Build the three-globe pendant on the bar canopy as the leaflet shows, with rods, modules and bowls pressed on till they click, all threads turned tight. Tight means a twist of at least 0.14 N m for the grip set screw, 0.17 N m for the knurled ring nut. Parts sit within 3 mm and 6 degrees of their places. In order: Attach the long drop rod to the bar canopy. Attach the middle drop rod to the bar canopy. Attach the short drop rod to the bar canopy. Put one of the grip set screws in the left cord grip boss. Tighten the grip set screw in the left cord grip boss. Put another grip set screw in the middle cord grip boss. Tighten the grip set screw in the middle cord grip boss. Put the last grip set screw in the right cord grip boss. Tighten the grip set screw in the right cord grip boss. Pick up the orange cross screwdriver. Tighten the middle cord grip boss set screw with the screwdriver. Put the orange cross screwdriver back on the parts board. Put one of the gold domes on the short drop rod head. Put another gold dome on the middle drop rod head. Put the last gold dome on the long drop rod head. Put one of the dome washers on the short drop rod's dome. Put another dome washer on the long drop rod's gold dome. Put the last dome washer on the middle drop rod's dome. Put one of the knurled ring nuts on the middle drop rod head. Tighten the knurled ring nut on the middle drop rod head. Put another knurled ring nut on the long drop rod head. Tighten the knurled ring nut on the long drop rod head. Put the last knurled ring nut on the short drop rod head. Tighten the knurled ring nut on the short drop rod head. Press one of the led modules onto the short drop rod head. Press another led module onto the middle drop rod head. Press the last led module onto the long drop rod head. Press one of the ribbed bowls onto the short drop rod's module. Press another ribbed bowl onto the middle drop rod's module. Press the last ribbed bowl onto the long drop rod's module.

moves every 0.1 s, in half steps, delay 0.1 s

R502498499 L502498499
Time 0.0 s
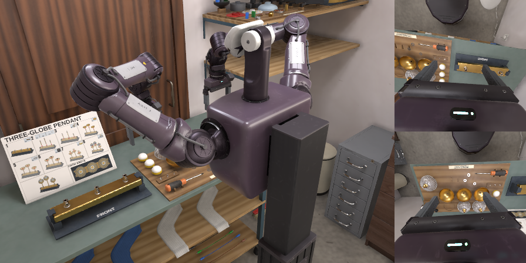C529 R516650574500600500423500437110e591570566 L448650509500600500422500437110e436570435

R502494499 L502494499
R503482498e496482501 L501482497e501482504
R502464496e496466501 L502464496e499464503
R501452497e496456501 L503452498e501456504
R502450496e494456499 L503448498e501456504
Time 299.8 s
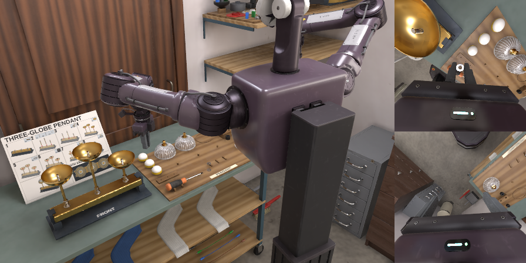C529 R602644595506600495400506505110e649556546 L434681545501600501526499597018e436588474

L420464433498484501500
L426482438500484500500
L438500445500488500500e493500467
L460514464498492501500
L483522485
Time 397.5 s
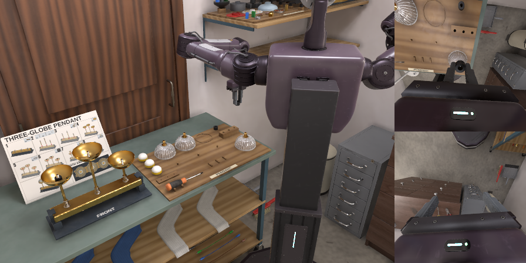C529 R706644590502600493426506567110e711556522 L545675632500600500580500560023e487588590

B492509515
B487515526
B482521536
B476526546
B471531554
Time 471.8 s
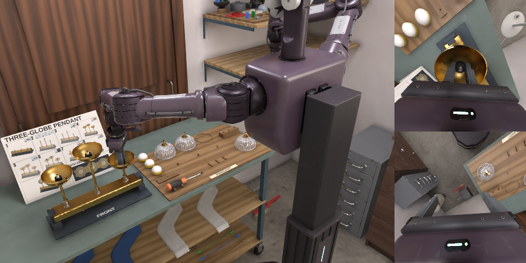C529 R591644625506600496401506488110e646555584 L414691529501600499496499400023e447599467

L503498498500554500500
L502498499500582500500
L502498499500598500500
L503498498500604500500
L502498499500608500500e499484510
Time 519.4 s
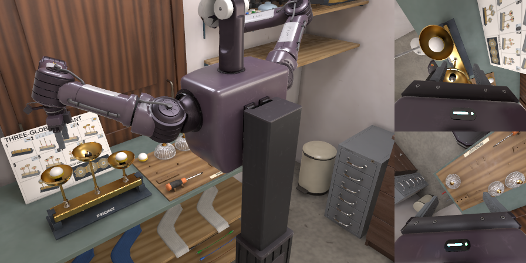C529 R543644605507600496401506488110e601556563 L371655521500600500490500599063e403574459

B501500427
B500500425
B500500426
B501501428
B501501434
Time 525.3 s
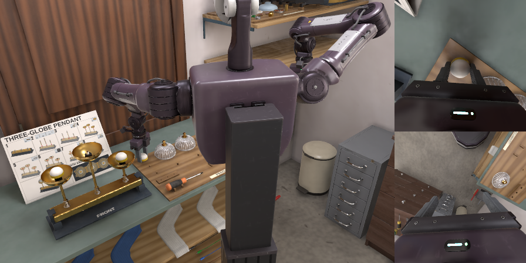C529 R609644582504600494407506537110e638556520 L422728592500600500540500592046e421612531

L502452499
L506428501500502500500
L512412500500504500500
L521402503500504500500
L525400505500506500500
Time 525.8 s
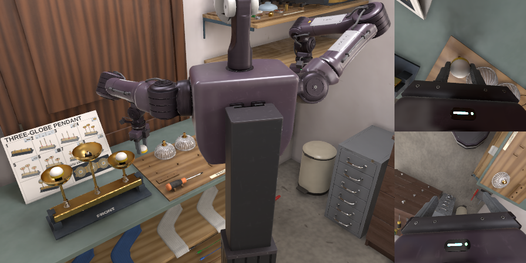C529 R609644582504600494407506537110e638556520 L424713592500600501542499591046e417604528

L526400507498506501500
L530400509498506501500
L532402508500508500500e513450508
L534402509499508498500e515450509
L534402509499508498500e520454513
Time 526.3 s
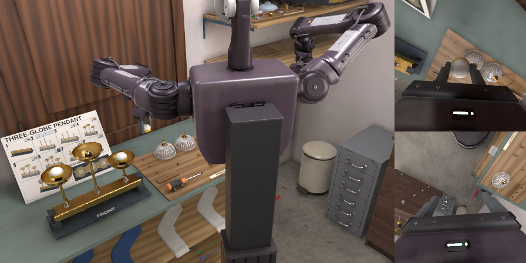C529 R609644582504600494407506537110e637556520 L432683595500600501548499588046e416588526

L534404509500510500500e525446512
L534404509500510500500e534432511
L534408509500508500500e539434513
L528426506498506501500e535450510
L518450502498504501500e528468510
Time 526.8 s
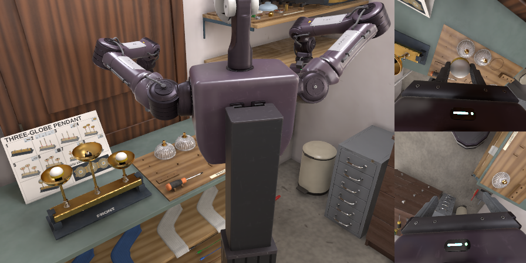C529 R609644582504600494407506537110e638556520 L441659598500600501555499584046e421574527

L508474502
hold
hold
hold
B500500501
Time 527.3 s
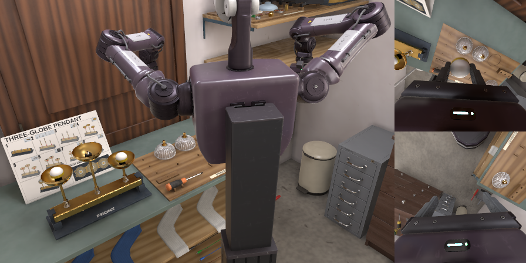C529 R609644582504600494407506537110e638556520 L443652599500600500556500583046e424569528

B497501508
L501498497 B492501520
L498498494502500499500 B486502534
B481503547
B477504558
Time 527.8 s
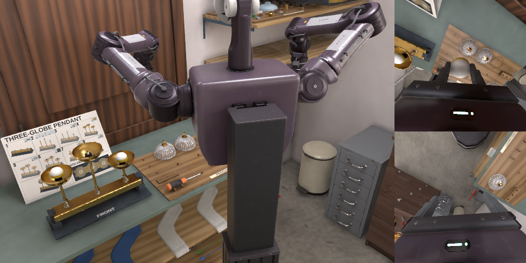C529 R600645584504600494405506530110e632556524 L434653588500600500549500587046e418569511

B474504566
B472504569
B472504570
B473503568
B475503563
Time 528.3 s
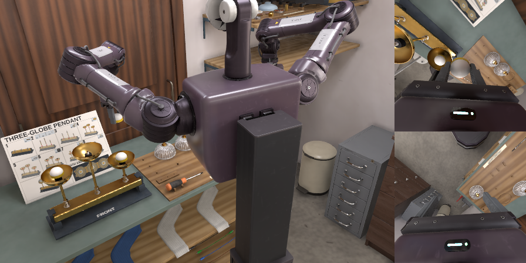C529 R571644582506600495400506507110e617556532 L408652548500600501528499596046e411569474

B478503555
B483503544
B488502532
B493501518
hold
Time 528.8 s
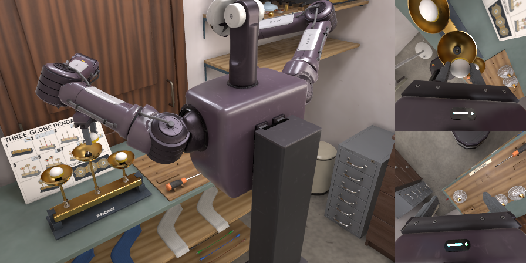C529 R548644577507600497401506488110e602555537 L395652511500600501509499600046e412569440

hold
hold
hold
L500496493
hold
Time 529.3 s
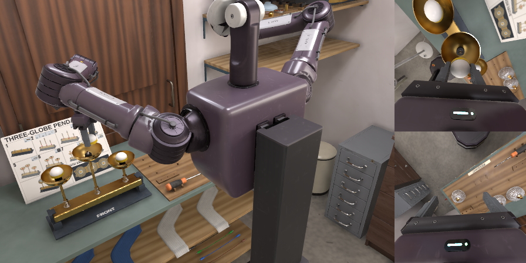C529 R547644578506600496401506487110e602556537 L394652511500600500508500600046e413569438

hold
hold
hold
hold
L504498499
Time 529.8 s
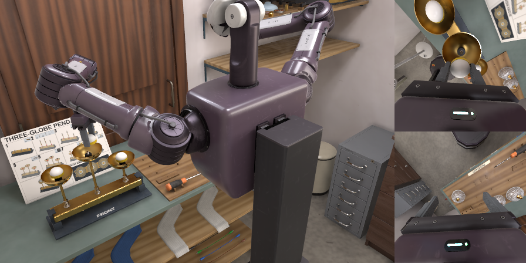C529 R547644577507600496401506487110e602556537 L394652510500600500508500600046e413569438

L506500501
L504510499
L502520499
L501516497
L501506497
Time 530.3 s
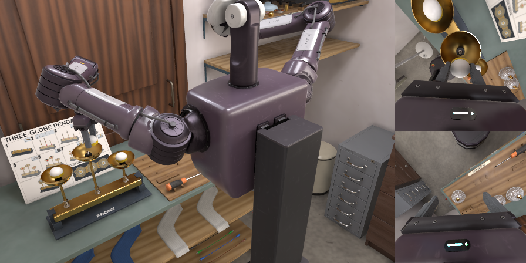C529 R547644577506600497401506487110e602556537 L395655511500600500508500600046e412571439

hold
hold
hold
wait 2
L488506496
L476514496
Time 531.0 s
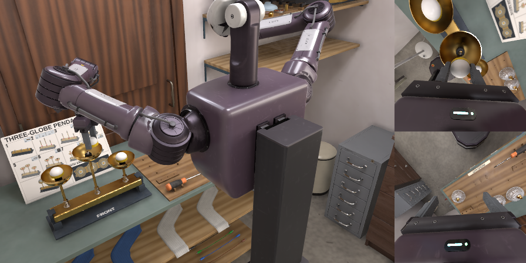C529 R547644577506600496401506487110e602556537 L394656511500600500508500600046e412571439

L475516498
L480516499
L489514498
L496512498
L502506496
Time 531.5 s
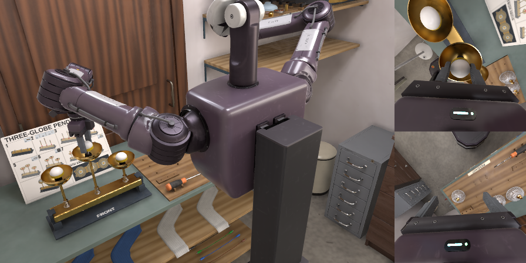C529 R547644577507600497401506487110e602556537 L389660511500600500508500600046e412574441

hold
hold
hold
L501510497
L501518497
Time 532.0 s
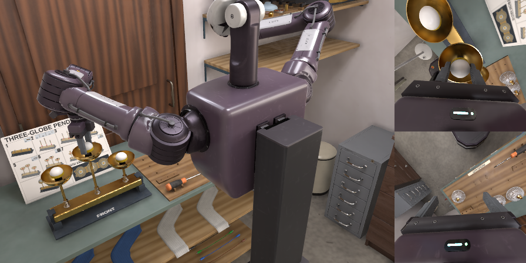C529 R547644577506600497401506487110e602556537 L389661511500600500508500600046e412574441

L502524496
L502528496
hold
L502518496
hold
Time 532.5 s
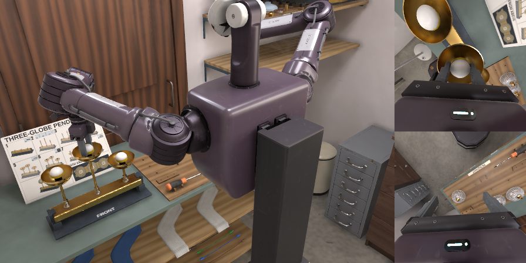C529 R547644577506600497401506487110e602556537 L389663511499600501508499600046e411575441

hold
L502508496
L502498496
L502496496
L502496496
L502496496500500500500
hold
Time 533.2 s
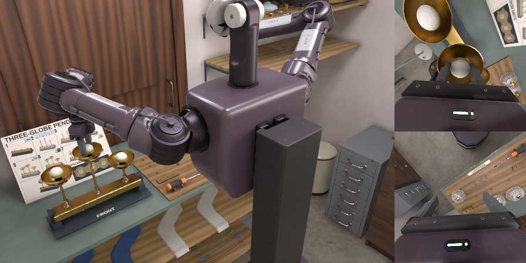C529 R547644577507600496401506487110e602556537 L389663511500600500508500600046e411575441

hold
hold
L502498496
L502500496500500500512
hold
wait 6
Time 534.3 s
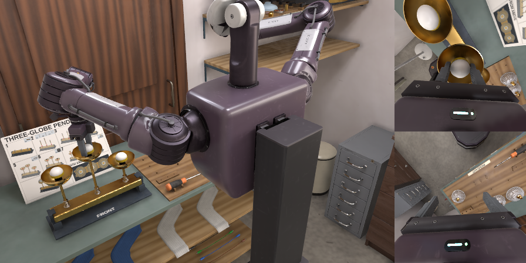C529 R547644577506600496401506487110e602556537 L389663511500600500508500600046e411575441

hold
hold
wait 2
L502476499
L502450499500500500478
L514430503500502500500
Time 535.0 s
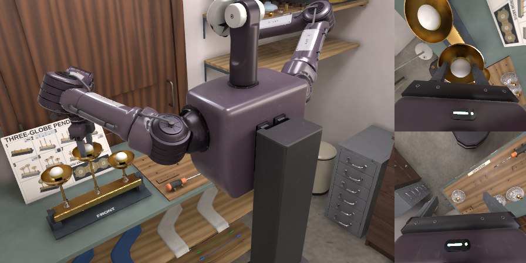C529 R547644577507600496401506487110e602556537 L389662511500600500508500600058e412574441

L530430509500506500500e523458514
L560466523500512500500e527462523
L587510534500518500500e519488533
L593542537500520500500e512512540
L589556537500518500500e510522544
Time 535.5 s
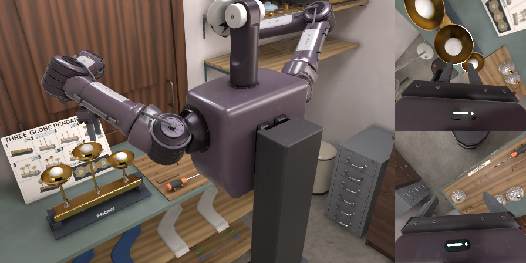C529 R547644577506600497401506487110e602556537 L402651516500600500517500599036e416566444

L581566533500516500500e510528548
L572568527500516500500e509536547
L553562518502512499500e505540537
L530548509502506499500
L513526501
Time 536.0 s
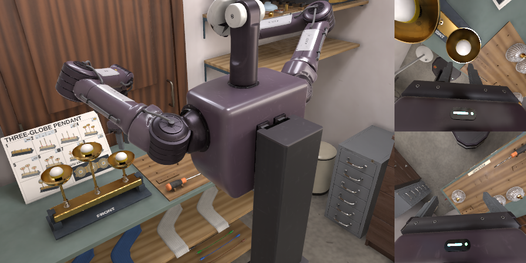C529 R547644577506600496401506487110e602556537 L423670526500600499532501595036e418575456

hold
hold
L499498496
hold
hold
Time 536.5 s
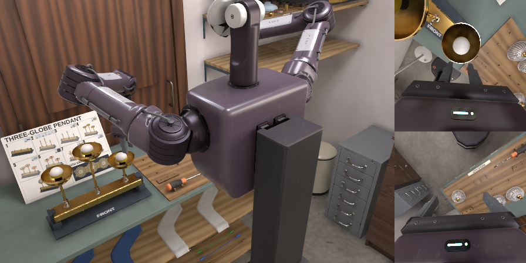C529 R547644577506600496401506487110e602556537 L424672526500600500532500595036e418576456

hold
L498498497
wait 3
B501498499
B503491494
B506482487
B509473481
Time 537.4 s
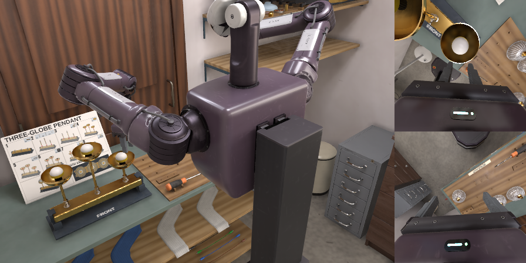C529 R548644578507600497401506487110e604556538 L424672528500600500533500594036e419576458

B511465476
B513457471
B515451467
B516448464
B517445462
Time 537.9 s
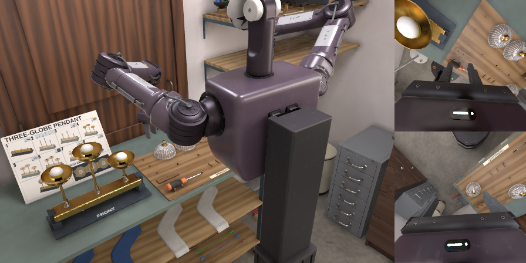C529 R580644596506600496400506499110e634556550 L451672560500600500544500590036e440576495

L499498496 B517444461
B517445461
B516446462
B515449465
B514455470
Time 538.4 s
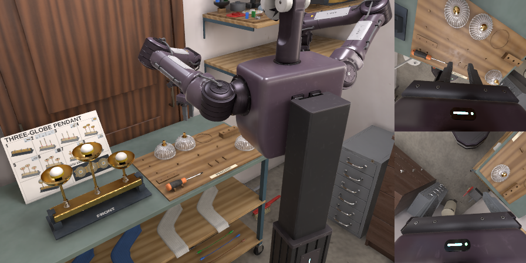C529 R624644612505600495401506514110e669556559 L491672596500600500556500583036e470576533

B512462474
B510470479
B507479485
B504487491
hold
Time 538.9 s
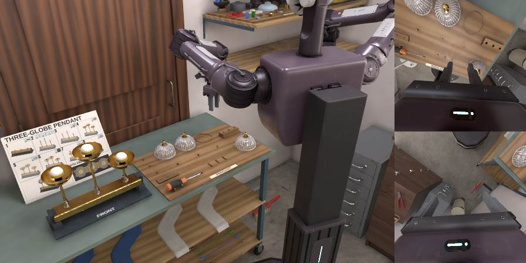C529 R648644618505600494403506522110e686555562 L515672613500600500563501578036e485576548

hold
hold
hold
hold
hold
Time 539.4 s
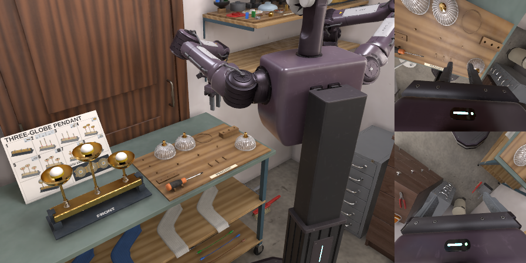C529 R649644618505600495403506522110e687556562 L516672613500600500563500577036e487576550

hold
hold
hold
L515512497500504500500
L536528500500508500500
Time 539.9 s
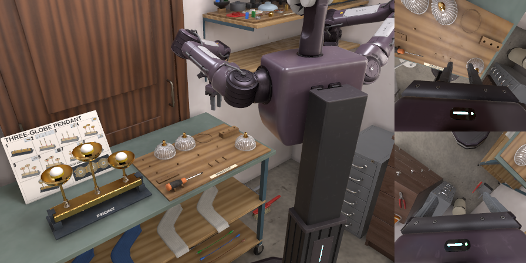C529 R650644618505600494403506522110e687556562 L516672614500600500563500577036e487576550

L556544502500510500500
L569554503500512500500
L575558501502514499500
L573556502502514499500
L572556501502514499500
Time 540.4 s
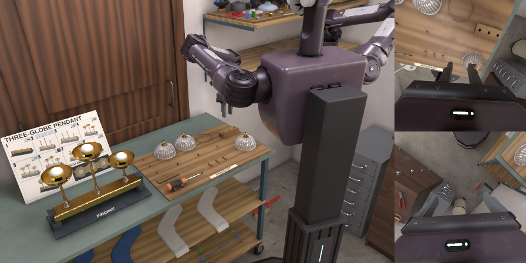C529 R650644619505600494403506522110e687556562 L534686615500600500572500569036e498585560

L570556502502514499500
L563550502500514500500
L553542501501512502500
L538528499502508499500
L522516497502504499500e526510507
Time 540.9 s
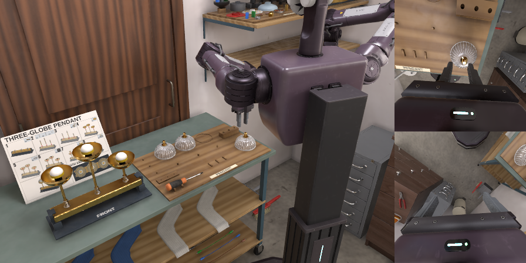C529 R650644618505600494403506522110e687556562 L551699617500600500580501560036e510593565

L508508497
hold
L498498497
hold
hold
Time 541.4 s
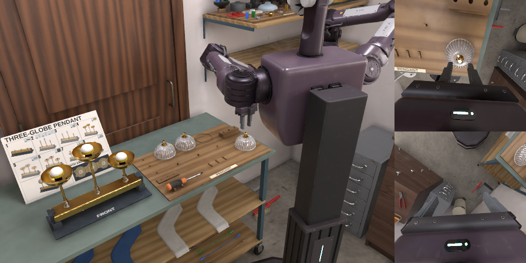C529 R650644618505600495403506522110e687556562 L554702617500600500581500559036e513594566

L498516497500500500497
L498536494
L498544494
L499542496
L499534496
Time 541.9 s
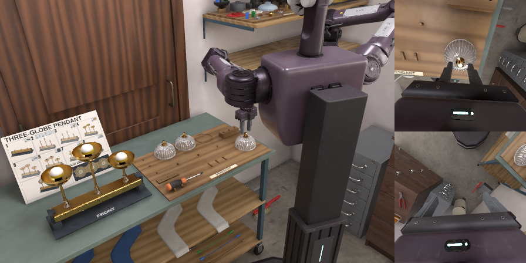C529 R650644618505600494403506522110e687556562 L554710616500600500581500559033e514599567

L498524497
hold
hold
L499498498500500500467
hold
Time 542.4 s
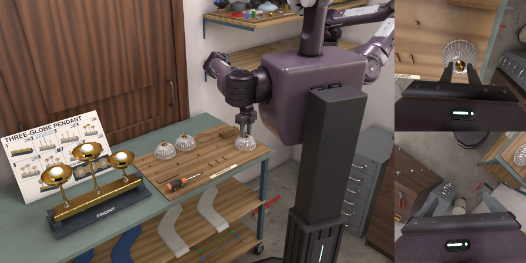C529 R650644618505600494403506522110e687556562 L554714616500600500581500559027e516602567

hold
hold
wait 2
L498478497
L492458495502498499500
L467446493500492500500
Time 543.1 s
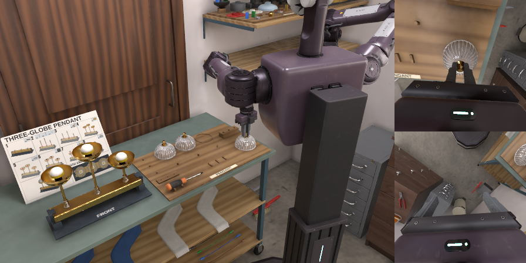C529 R650644619505600494403506522110e687556562 L554713616500600500581500559016e515601567

L439446490500484500500
L420456490500478500500
L414470489499478498500e448478479
L431482490499482498500
R501500497 L451490491500486500500
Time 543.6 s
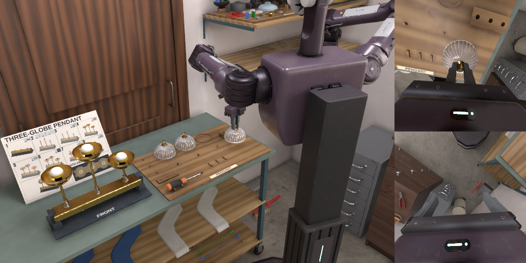C529 R649644618505600494403506522110e687555562 L538701615500600500571500571016e500592562

L477494494
L493496497
hold
hold
B500500501
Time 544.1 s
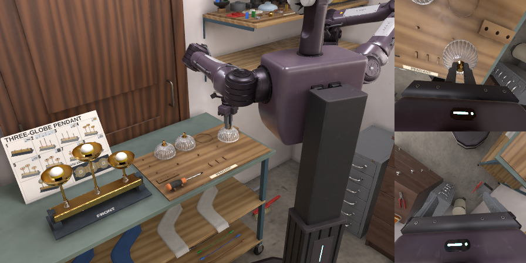C529 R650644618505600494403506522110e688555562 L532699614500600500566500575016e496591559

B497504509
B492511524
B486518541
B481524554
B478528561
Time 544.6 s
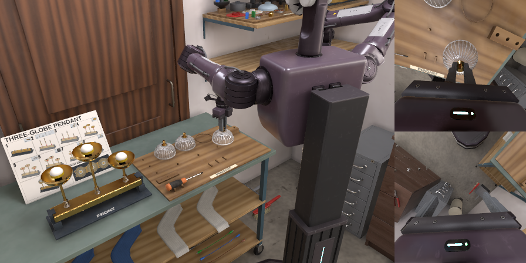C529 R639645619505600494401505515110e679555564 L521700606500600500561500579016e488591548

B477529564
B478527562
B481523555
B486518542
B491512528
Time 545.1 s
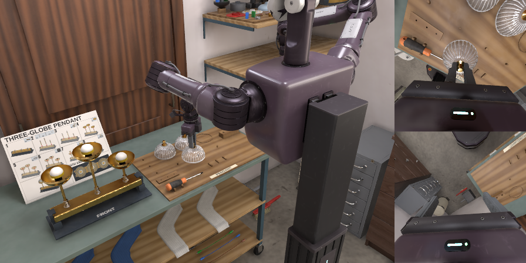C529 R596644608507600496401506492110e650555567 L484699569501600501541499591016e467591507

hold
hold
hold
hold
hold
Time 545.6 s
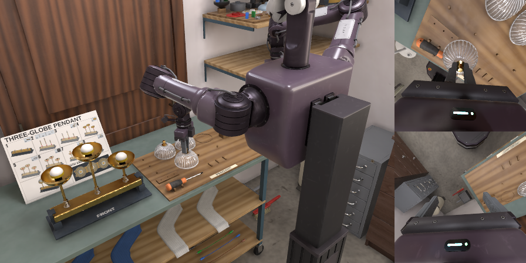C529 R588645607507600496401506487110e643555567 L479700562500600500536500593016e465592498

hold
hold
hold
hold
hold
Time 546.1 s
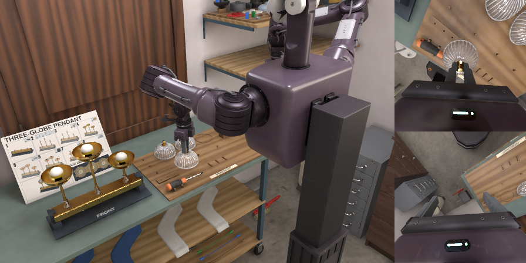C529 R588644606506600497401506487110e643555567 L479699561500600500536500593016e464591498

L494474494500498500500
L485448488500496500500
L464434478500490500500
L444428470500482500500
L431428464500478500500
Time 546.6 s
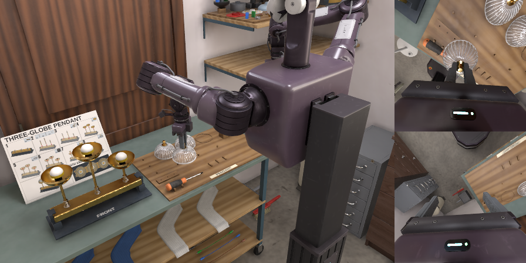C529 R589644607506600496401506487110e644555567 L475690560500600500533500594016e462586494

L427432462500478500500
L427434462500478500500
L427438462499478498500e487470458
L423442459500476500500
L421444459498476501500
